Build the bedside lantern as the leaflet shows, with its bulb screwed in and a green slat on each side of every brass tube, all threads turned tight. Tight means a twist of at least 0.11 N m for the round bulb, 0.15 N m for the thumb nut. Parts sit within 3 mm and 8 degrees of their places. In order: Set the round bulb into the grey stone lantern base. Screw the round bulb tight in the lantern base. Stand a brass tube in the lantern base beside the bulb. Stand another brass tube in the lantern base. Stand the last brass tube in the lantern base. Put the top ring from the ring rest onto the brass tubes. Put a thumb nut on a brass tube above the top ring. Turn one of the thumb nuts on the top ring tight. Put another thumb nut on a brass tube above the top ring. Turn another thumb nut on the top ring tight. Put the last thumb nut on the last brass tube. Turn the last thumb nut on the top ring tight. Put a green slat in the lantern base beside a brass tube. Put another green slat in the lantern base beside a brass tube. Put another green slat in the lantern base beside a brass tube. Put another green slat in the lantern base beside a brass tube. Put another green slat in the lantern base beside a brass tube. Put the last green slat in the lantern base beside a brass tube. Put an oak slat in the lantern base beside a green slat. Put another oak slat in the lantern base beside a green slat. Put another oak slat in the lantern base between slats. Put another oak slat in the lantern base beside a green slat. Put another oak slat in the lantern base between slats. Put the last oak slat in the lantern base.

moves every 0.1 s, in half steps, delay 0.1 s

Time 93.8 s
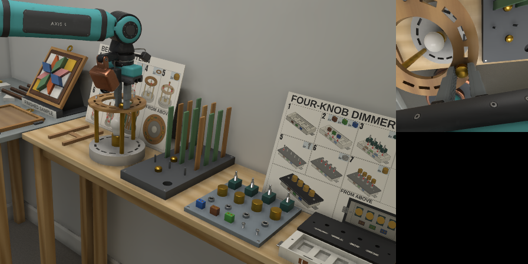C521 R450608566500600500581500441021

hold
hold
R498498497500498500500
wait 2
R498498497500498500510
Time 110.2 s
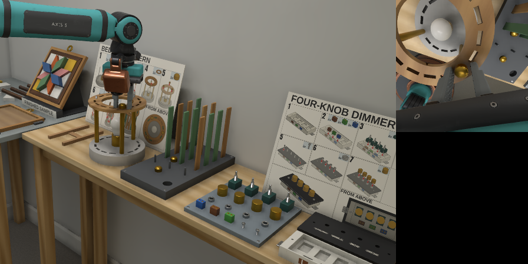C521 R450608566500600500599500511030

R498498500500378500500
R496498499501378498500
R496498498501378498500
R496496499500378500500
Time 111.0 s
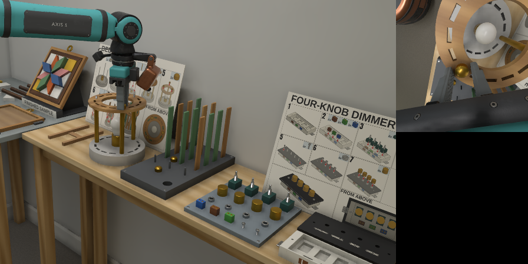C521 R450608566500600500496500600030

R498496498500378500500
R498496500500376500500
R498498499500376500500
R497498498500378500500
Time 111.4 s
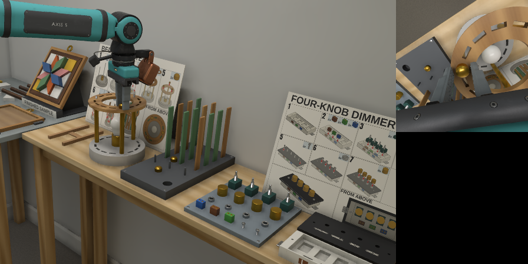C521 R450608566500600500428500570030

R496498499500378500500
R497496499500378500500
R497496499502378499500
R498492498502384500500
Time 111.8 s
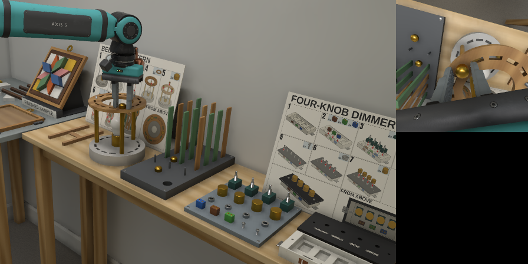C521 R450608566500600500400500502030

R498470498500418500500
R505450495500454500500
R532450476500470500500
R563468454500466500506
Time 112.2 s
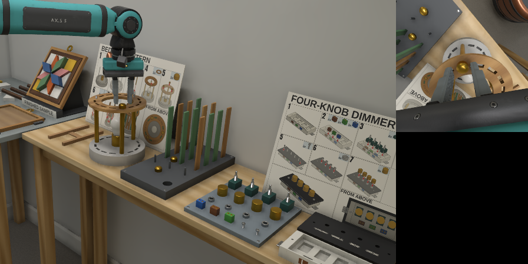C521 R451602565500600500407500463030

R585500439500458500500
R590526436500456500500
R584550439500454500500
R576568442498454499500
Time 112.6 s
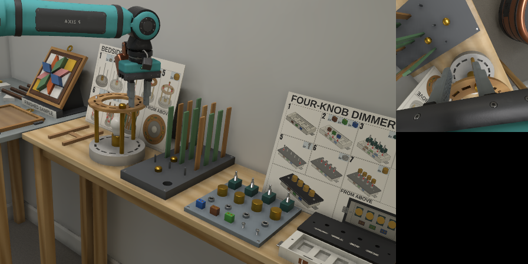C521 R467605554500600501420500440036

R564586451498454499500
R554596460498454499500
R538606470499454499500
R529610478499454498500
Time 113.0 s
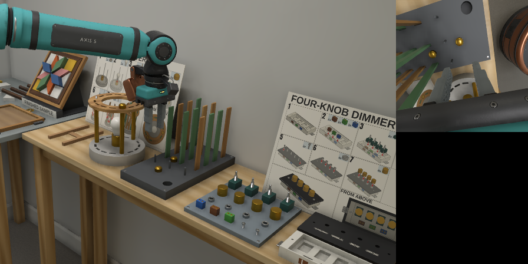C521 R477622547499600500440500420036

R515606486499456498500
R509596492500462500500
R503578496500474500500
R499556498
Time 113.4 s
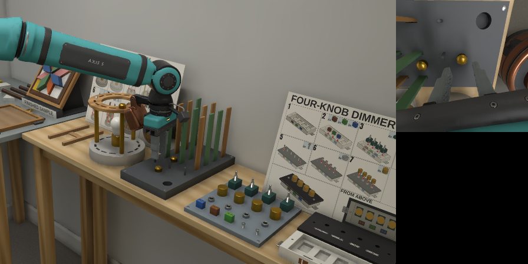C521 R480640545499600500461499408036

R497530499
hold
hold
R497498499
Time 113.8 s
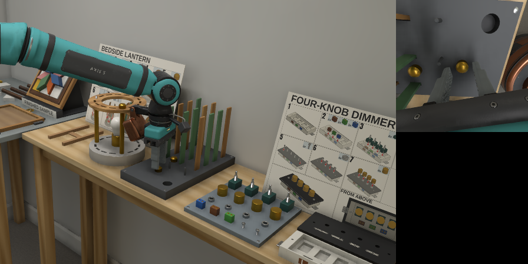C521 R480644545500600500463499407036

hold
R497500499
R497508499
R496518500
R496520501
R496514501
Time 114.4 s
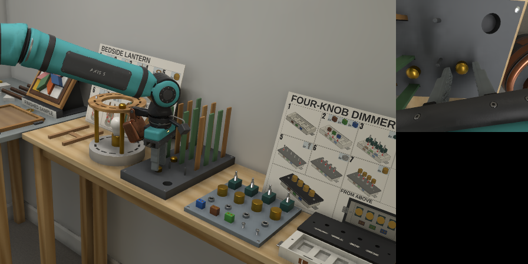C521 R480646545500600500463500407036

R497506499
hold
hold
R497498499500500500475
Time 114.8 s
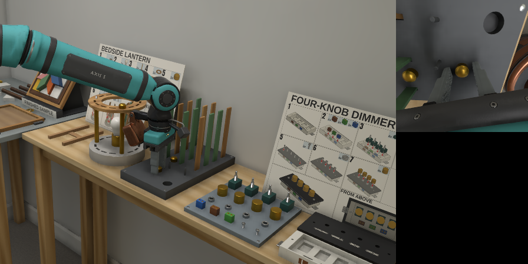C521 R480648545500600500463499407036

hold
hold
hold
R498492501
R498470501
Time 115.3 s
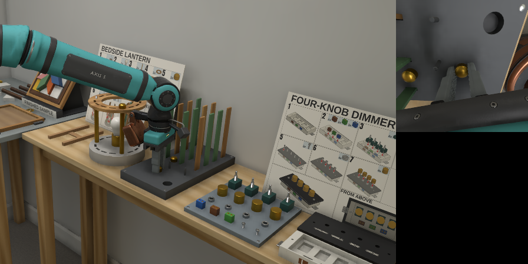C521 R480648545499600500463499407021

R498442501
R495408504
R493384509
R486374523
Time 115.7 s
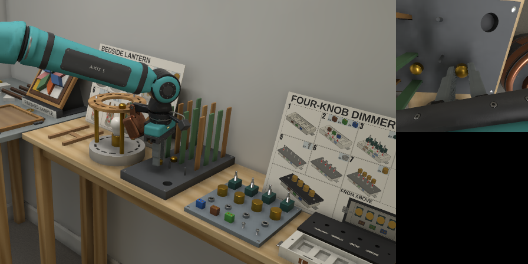C521 R480638546499600500463499407021

R478374537
R469384558
R461394574
R453408588
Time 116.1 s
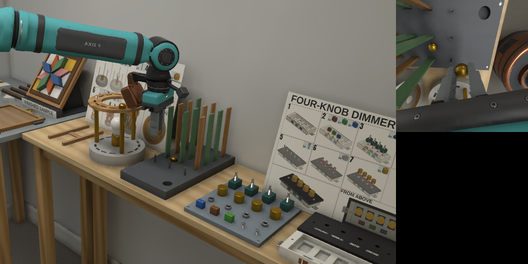C521 R475614555500600499463499407021

R448422596
R445438604
R441450610
R441464615
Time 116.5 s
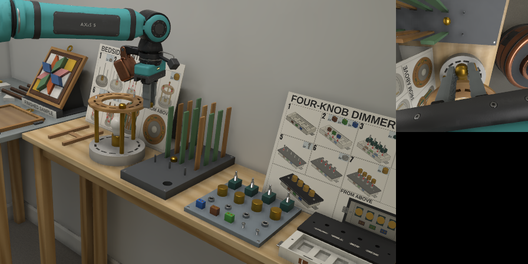C521 R466602573500600499462499407021

R439474615
R443490609
R448504595
R466522561
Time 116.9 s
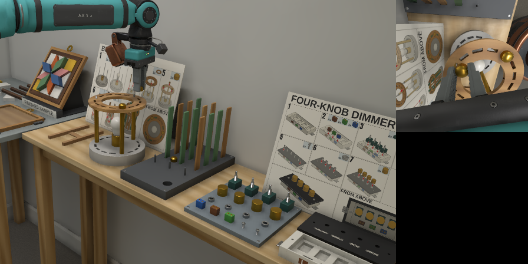C521 R457600590500600499463499407021

R482530529
R494524507502500499500
hold
hold
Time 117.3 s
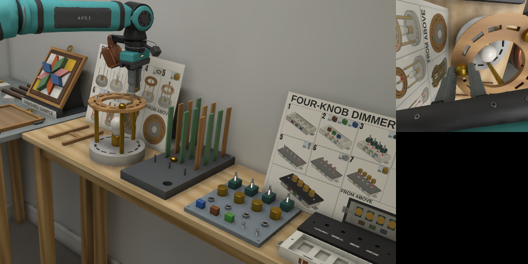C521 R455604596500600500463500407021

hold
R497500499
R496506500
R496514500
